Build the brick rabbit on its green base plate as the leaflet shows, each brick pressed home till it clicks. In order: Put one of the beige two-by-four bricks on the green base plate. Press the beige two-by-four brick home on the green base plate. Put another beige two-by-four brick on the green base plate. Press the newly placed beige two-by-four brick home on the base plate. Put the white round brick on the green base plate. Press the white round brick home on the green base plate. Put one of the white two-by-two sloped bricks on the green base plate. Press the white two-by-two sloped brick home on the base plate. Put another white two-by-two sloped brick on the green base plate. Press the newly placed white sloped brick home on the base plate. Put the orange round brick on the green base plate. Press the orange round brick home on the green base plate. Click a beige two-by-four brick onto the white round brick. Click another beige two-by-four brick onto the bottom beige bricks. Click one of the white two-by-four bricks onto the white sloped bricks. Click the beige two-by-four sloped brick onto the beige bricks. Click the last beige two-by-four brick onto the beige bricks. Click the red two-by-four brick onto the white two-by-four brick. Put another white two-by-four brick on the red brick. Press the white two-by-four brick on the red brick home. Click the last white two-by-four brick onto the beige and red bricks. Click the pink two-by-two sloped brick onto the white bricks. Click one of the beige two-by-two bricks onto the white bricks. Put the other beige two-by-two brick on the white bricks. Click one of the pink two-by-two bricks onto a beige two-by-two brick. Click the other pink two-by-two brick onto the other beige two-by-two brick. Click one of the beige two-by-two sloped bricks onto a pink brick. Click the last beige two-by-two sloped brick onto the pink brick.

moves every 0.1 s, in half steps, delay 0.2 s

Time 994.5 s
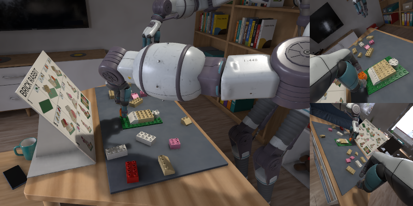C528 R497573534500600500438500422004t521540653i524575655m508554593e593512635 L471600425500600504529504404013t522466653i524420655m509445579e577536352

L503526499499506502500e500504504
L503532499
L500522500
L503516499
L504508497
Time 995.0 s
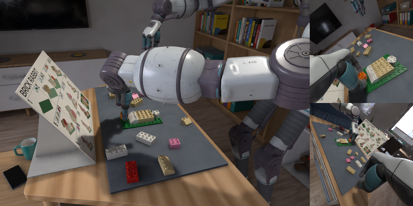C528 R497573534500600500438500422004t521540653i524575655m508554593e593512635 L472604424499600503526503404013t522466653i524420655m509445579e577537353

L504504497
L504504500
L502502505
L500502509t503481495m500499500
L501500503
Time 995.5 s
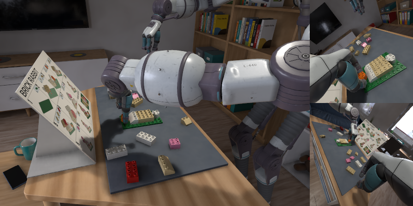C528 R497573534500600500438500422004t521540653i524575655m508554593e593512634 L473607424499600503526504404013t521466653i524420655m509445579e578539353

L503502495
L502500497
L499502506
hold
L500502500
